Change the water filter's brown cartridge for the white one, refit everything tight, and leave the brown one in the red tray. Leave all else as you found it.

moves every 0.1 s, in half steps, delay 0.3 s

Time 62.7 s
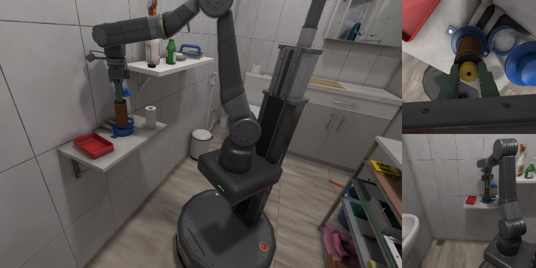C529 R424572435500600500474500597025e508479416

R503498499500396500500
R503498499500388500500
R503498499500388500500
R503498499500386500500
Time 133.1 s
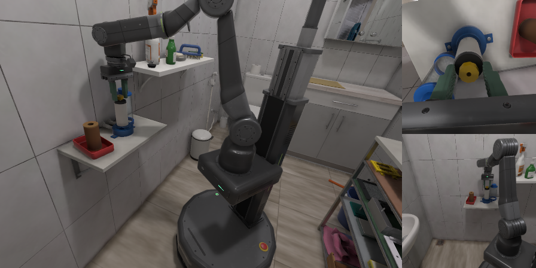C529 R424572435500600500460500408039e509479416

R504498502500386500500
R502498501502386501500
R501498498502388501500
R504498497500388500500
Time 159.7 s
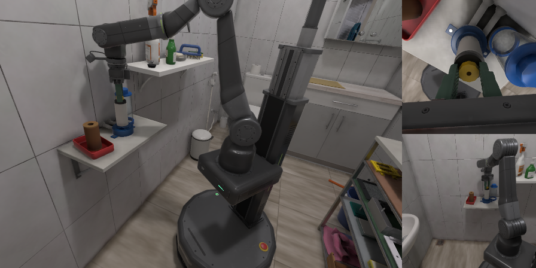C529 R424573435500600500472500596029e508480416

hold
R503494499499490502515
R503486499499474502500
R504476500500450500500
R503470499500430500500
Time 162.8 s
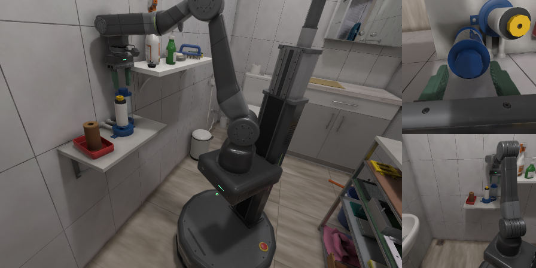C529 R419566457500600500461500408060e503483424

R501510498
hold
R503500499
R503498499500500500472
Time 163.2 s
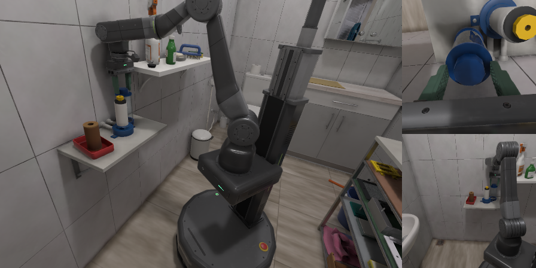C529 R419571457500600500461500408060e501483425

hold
hold
hold
hold
hold
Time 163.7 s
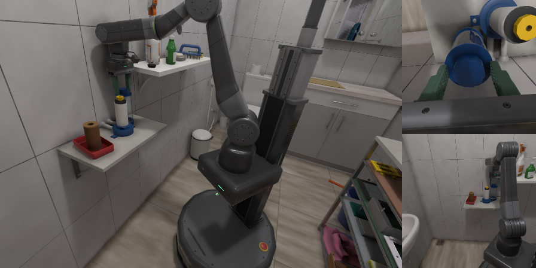C529 R419572457500600500461500408060e501483425

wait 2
R502490501
R502480501
R503454499
R503428499
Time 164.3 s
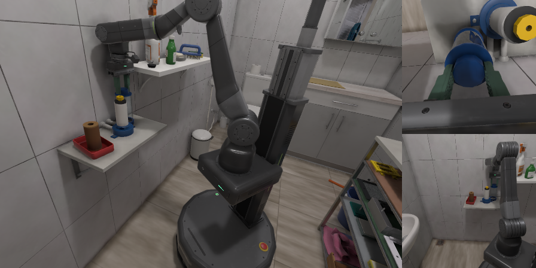C529 R419572457500600500461500408042e501483425

R503402499499496502500
R502386501499492502500
R502376501502480501500
R501378498502464501500
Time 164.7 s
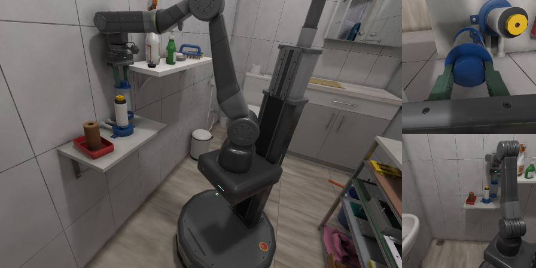C529 R419561457500600500461500408042e503482424

R502396492500444500500
R504416487500428500500
R506446479499418502500
R510470471499412502500
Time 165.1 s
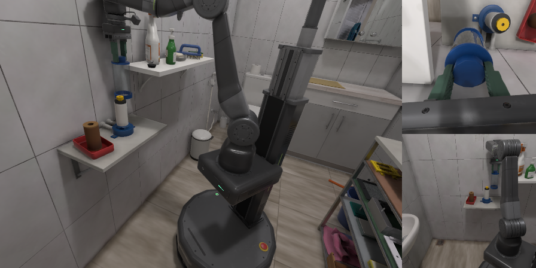C529 R419536457500600500481500402042e506481424

R511486465500410500500
R511492461502408501500
R511496461502408501500
R512496462500408500500
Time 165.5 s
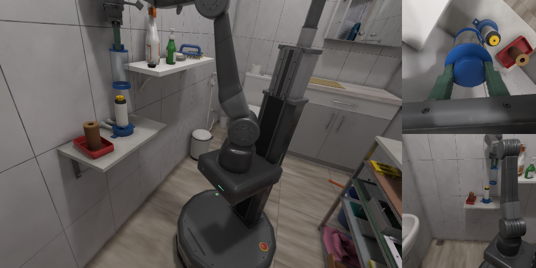C529 R420526452500600499541500409042e507480422

R512496463500408500500
R510494462499408502500
R511498465499408502500
R510502467500410500500
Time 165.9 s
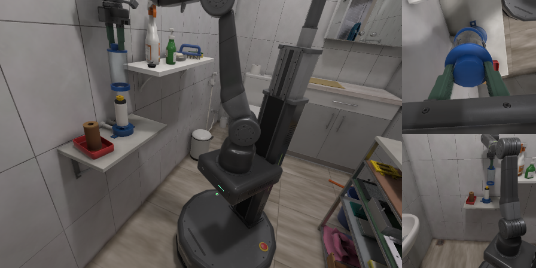C529 R422526444500600500589500455042e510479419

R508506475500422500500
R506512483500434500500
R504512491500454500500
R504510496500472500500
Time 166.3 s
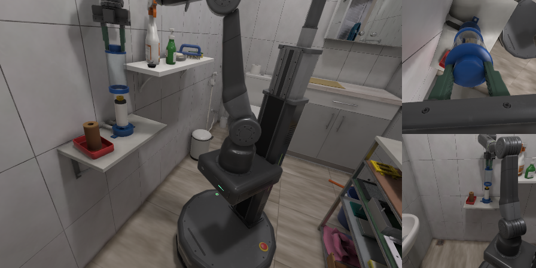C529 R424526437500600500598500520042e514477417

hold
hold
R503496499500500500500
hold
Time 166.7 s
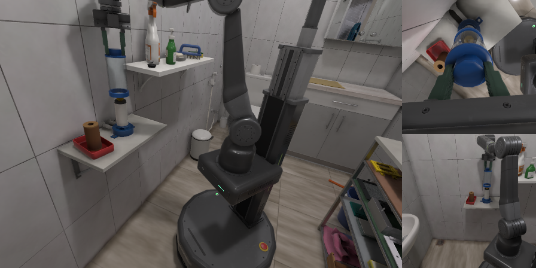C529 R424529435500600500588500547042e515477416

R503498499
R502506501
R502520501
R503544499
R503566499
R503586499
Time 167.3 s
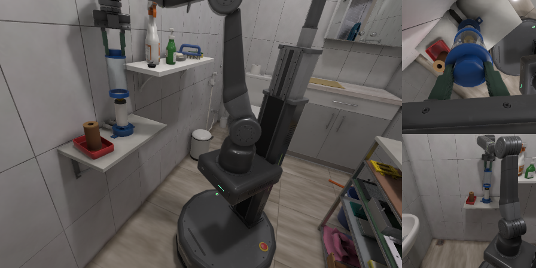C529 R424530435500600500587500549042e514477416

R503594499
R503588499
R503572499
R503550499
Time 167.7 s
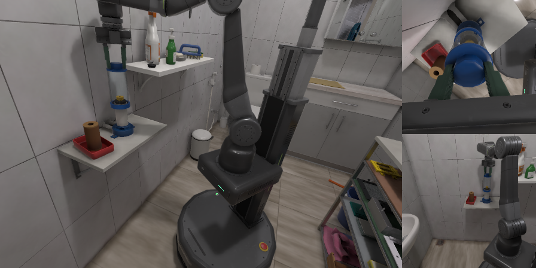C529 R424544435500600500587500549042e514477416

R503530499
R503514499
R503506499
R500500500
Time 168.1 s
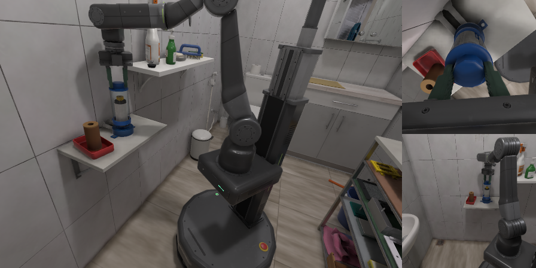C529 R424560435500600500587500549042e511478416

hold
hold
R500500500502532501500
R500500500502570501500
R500500500500594500500
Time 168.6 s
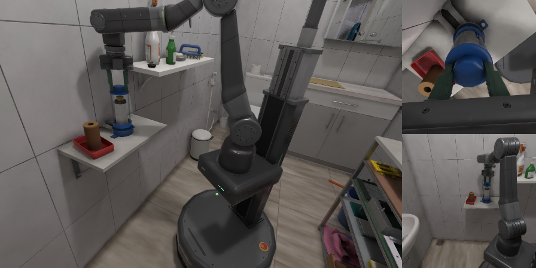C529 R424563435500600499587500549042e511478416

R500500500500606500500
R502500501501614498500
R502500501501614498500
R502500501501614498500
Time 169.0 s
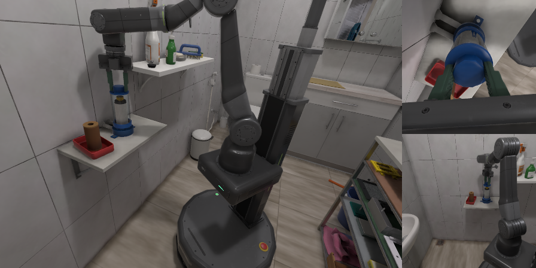C529 R424563435500600499600500509042e511478416

R503500499501614498500
R503500499499614497500
R503500499499614497500
R503500499499614497500
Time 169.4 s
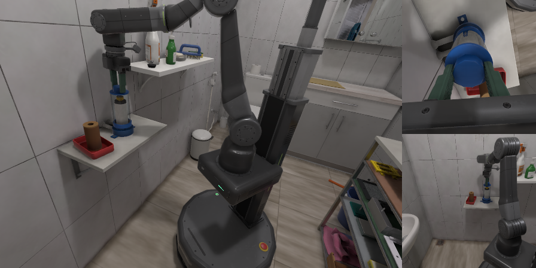C529 R424563435499600500573501432042e511478416

R503500499498612499500
R503498499498612499500
R504498497498614499500
R504498497498614499500
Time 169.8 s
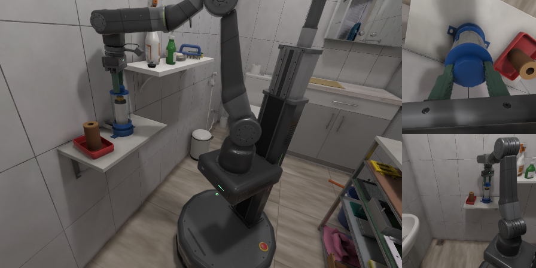C529 R424563435499600501498500400042e511478416

R504498497498614499500
R504498497498614499500
R504498497497612501500
R504498497497612501500
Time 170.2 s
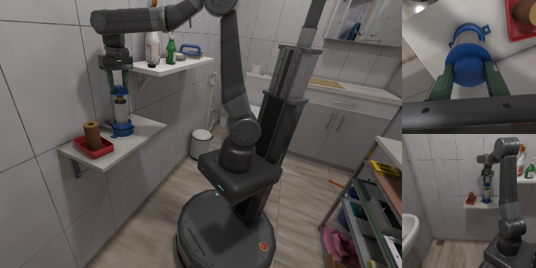C529 R424563435500600501424500434042e511478416

R504498497497614501500
R504498497497614501500
R504498497497612501500
R502498496499600502500
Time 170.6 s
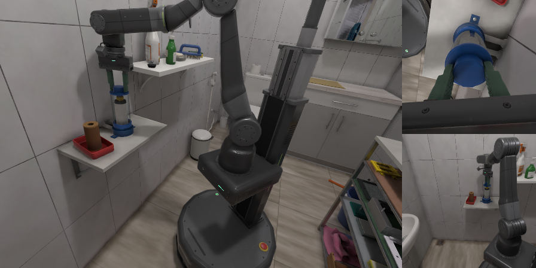C529 R424563435500600501401500512042e511478416

R502500496499584502514
R501500498499550502500
R501498498499518502500
hold
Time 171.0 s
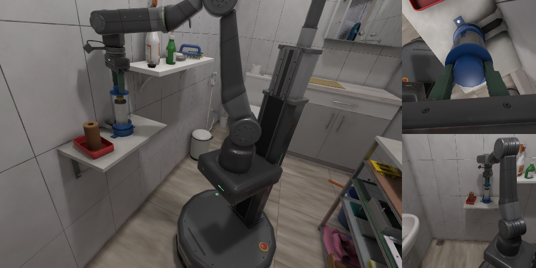C529 R424563435500600500440500580042e511478416

R503498499
hold
hold
hold
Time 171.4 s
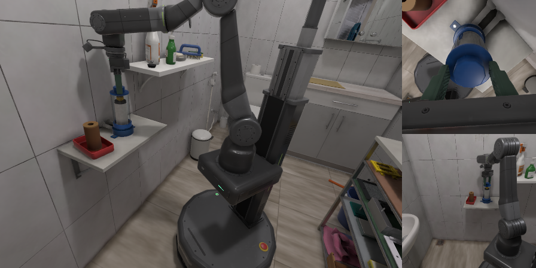C529 R424563435500600500459500591056e511478416

R503498499500466500500
R503498499500430500500
R501498498500406500500
R501498498500394500500
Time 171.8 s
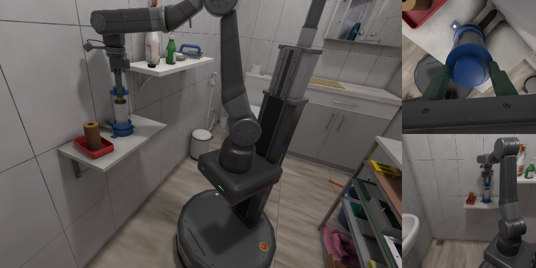C529 R424563435500600500456500590056e511478416

R503500499499388502500
R502500501499386502500
R502498501500386500500
R503498499500386500500
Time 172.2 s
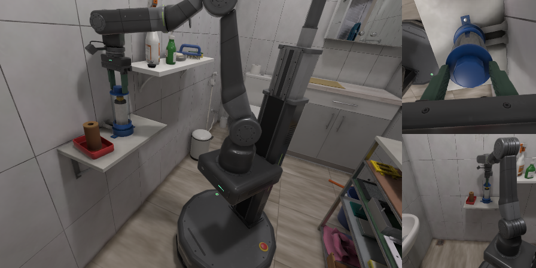C529 R424563435500600500408500540056e511478416

R503498499500386500500
R503498499502388501500
R503498499502388501500
R503498499500386500500
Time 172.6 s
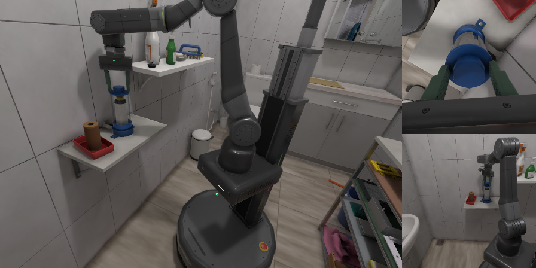C529 R424563435500600500409500458056e511478416

R503498499500386500500
R501500498500386500500
R501500498500386500500
R502498501500388500500
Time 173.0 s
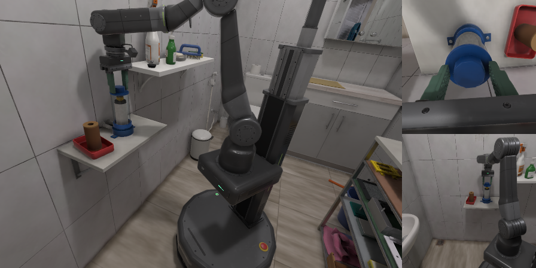C529 R424563435500600500470500404056e511478416

R502498501500388500500
R503498499499386502500
R503498499499386502500
R503498499500386500500
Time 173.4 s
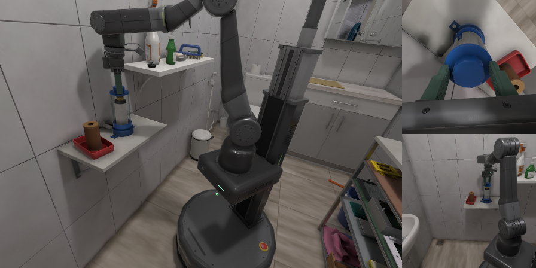C529 R424563435500600500551500414056e511478416

R503498499500386500500
R503500499500390500500
R503498499502400501500
R501498498501416503500
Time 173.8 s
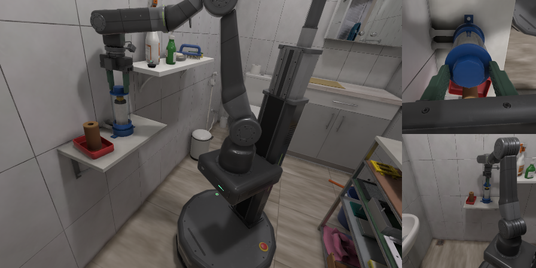C529 R424563435500600500598500481056e511478416

R503498499499450502500
R503498499500482500500
hold
R503500499500500500476
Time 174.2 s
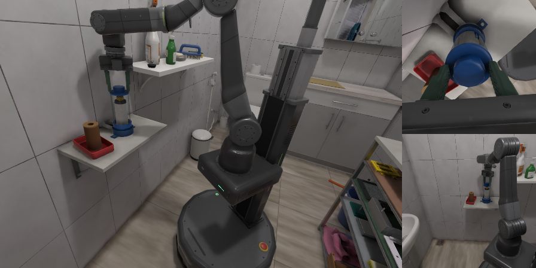C529 R424563435500600500591500542056e511478416

R502500501
hold
hold
R503498499
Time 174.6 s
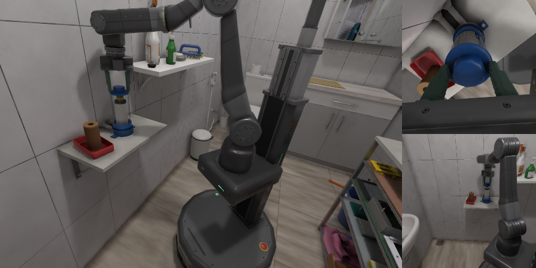C529 R424563435500600500587500549056e511478416

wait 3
R503498499500534500500
R503498499500570500500
R503498499500594500500
R503498499500606500500
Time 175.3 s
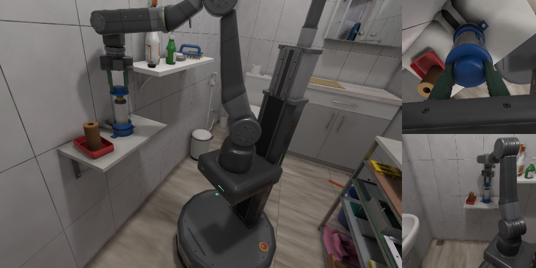C529 R424563435500600500587500549042e511478416

R503498499500612500500
R503498499500614500500
R503498499500614500500
R503498499500614500500
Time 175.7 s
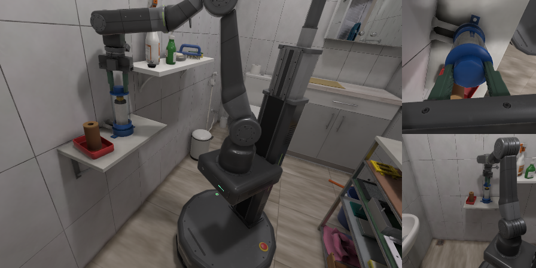C529 R424563435500600500599500488042e511478416

R503498499498614499500
R503498499498614499500
R503498499498612499500
R503498499498612499500
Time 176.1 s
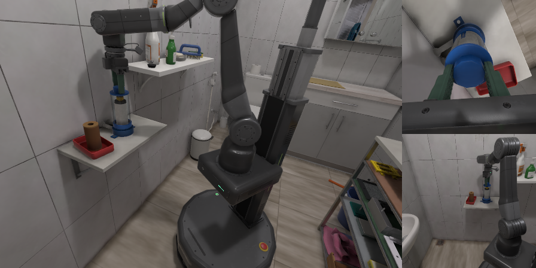C529 R424564435499600500557501418042e511478416

R503498499498614499500
R504498497498614499500
R504498497498614499500
R504498497498614499500
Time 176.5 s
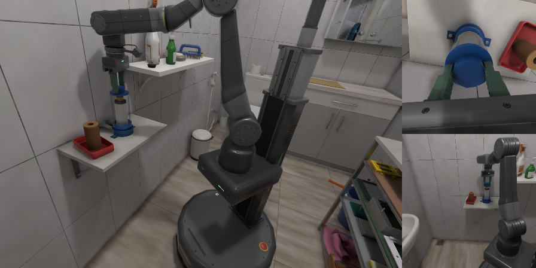C529 R424564435499600501488500401042e511478416

R503498499498612499500
R503498499497612501500
R503498499497614501500
R504498497497614501500
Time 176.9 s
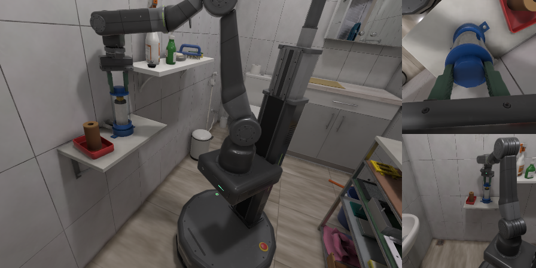C529 R424564435500600501412500452042e511478416

R504498497499614502500
R503498499499612502500
R503498499499600502500
R503498499499584502513
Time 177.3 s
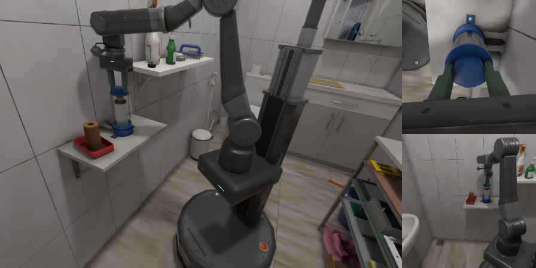C529 R424564435500600500405500533042e511478416

R503498499499550502500
hold
hold
R503498499500500500500
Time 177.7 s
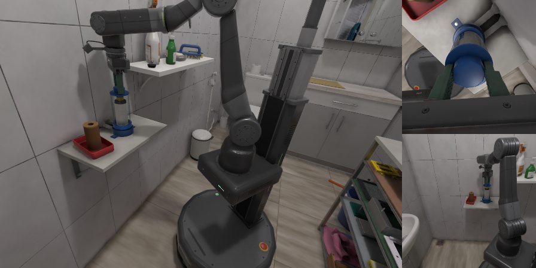C529 R424564435500600500452500588042e511478416

hold
hold
hold
R501498498499466502500
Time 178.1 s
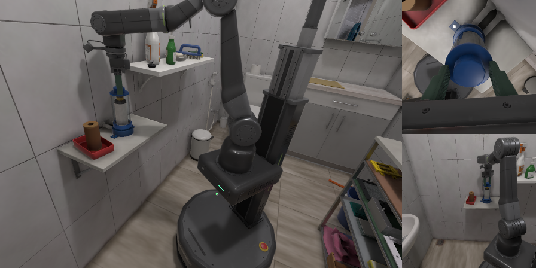C529 R424564435500600500459500591055e511478416

R501498498499430502500
R503498499500406500500
R503498499500394500500
R503498499500388500500
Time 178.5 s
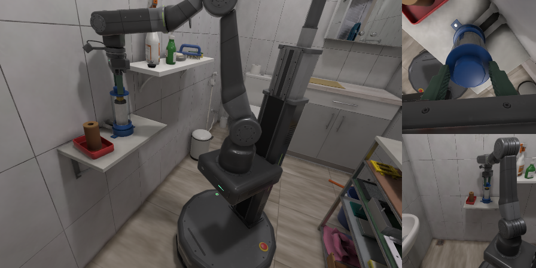C529 R424564435500600500444500583055e511478416

R503498499500386500500
R503500499499386502500
R503500499499386502500
R502498501502386501500
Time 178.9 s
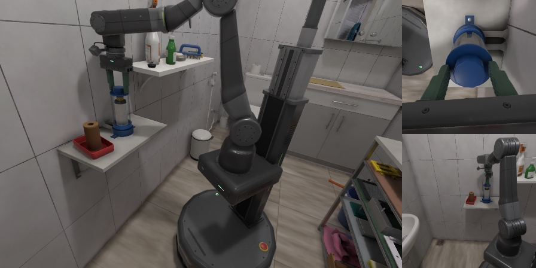C529 R424564435500600500402500520055e511478416

R502498501502386501500
R501498498500388500500
R503498499500388500500
R503498499500386500500
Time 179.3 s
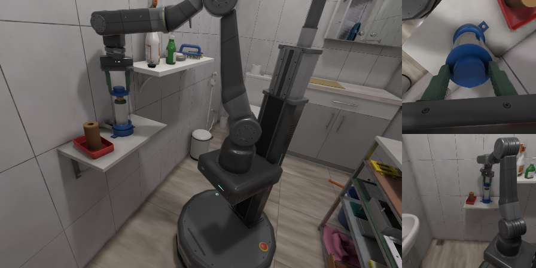C529 R424564435500600500420500440055e511478416

R503498499500386500500
R503498499500386500500
R503500499500386500500
R503500499499388502500
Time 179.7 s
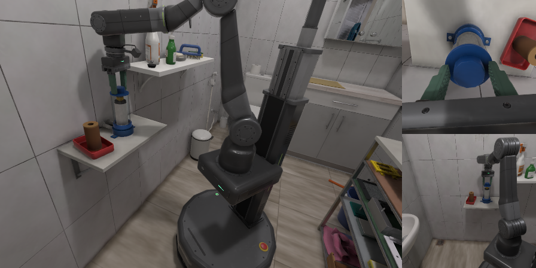C529 R424564435500600500491500400055e511478416

R501498498499388502500
R503498499502386501500
R503498499502386501500
R503498499500386500500
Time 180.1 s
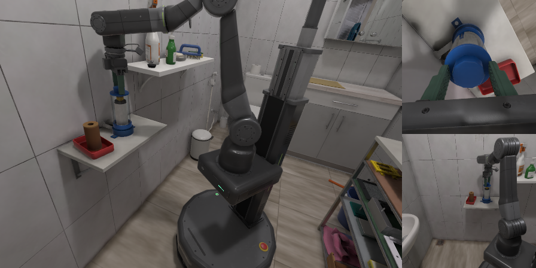C529 R424564435500600499568500426055e511478416

R502498501500390500500
R500500500499400502500
R501498498499416502500
R503498499500450500500
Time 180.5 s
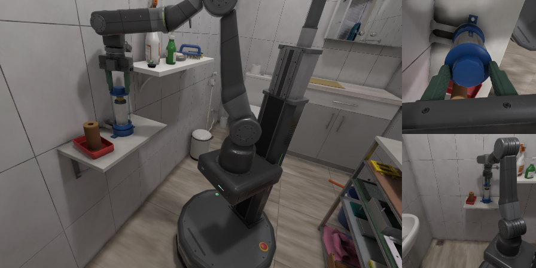C529 R424564435500600500600500501055e511478416

hold
hold
R503498499500500500476
hold
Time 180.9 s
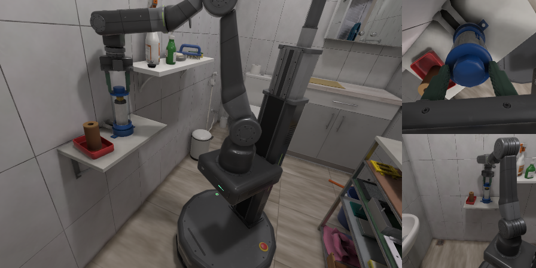C529 R424564435500600500587500549055e511478416

hold
hold
hold
hold
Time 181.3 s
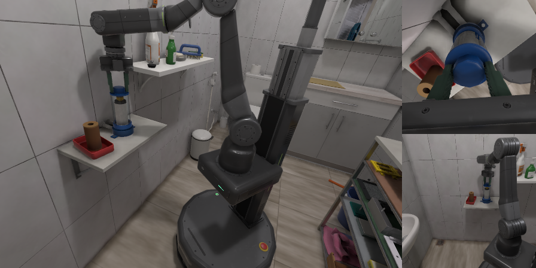C529 R424564435500600500587500549043e511478416

R503498499502534501500
R503500499500570500500
R503500499500594500500
R503500499500606500500
R503500499500612500500
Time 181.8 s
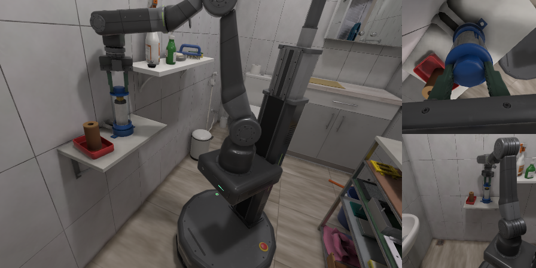C529 R424564435500600500594500534042e511478416

R503500499500614500500
R503500499500614500500
R503500499501612498500
R503500499501612498500
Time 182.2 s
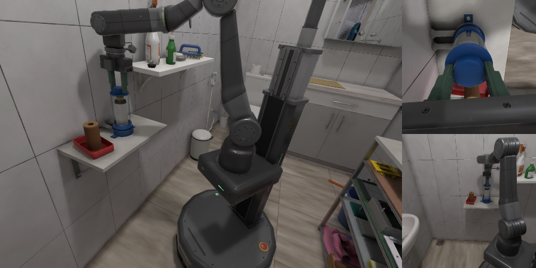C529 R424564435500600500591500458042e511478416

R503500499501614498500
R503500499499614497500
R503500499498614499500
R504500497498614499500
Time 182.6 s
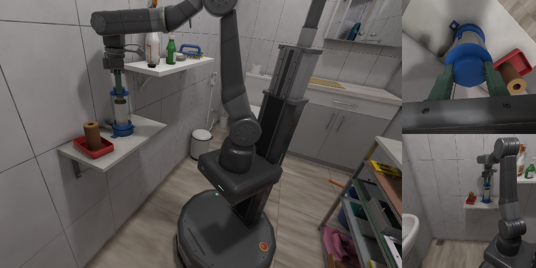C529 R424564435499600500529500404042e511478416

R504500497498612499500
R504500497498612499500
R504500497498614499500
R504500497498614499500
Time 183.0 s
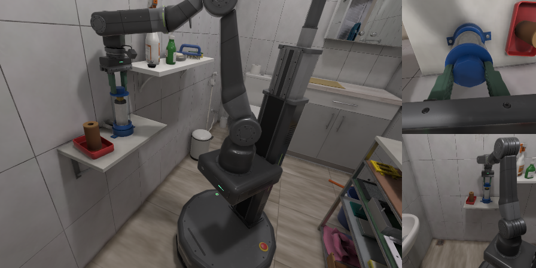C529 R424564435499600501448500414042e511478416

R504500497498614499500
R504500497498614499500
R504500497497614501500
R504500497497612501500
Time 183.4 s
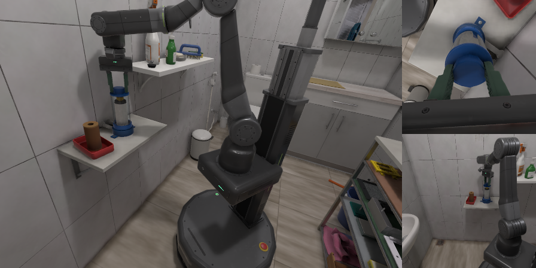C529 R424564435500600501402500481042e511478416

R502500496497610501500
R502500496497602501500
R502500496497584501513
R501498498499550502500
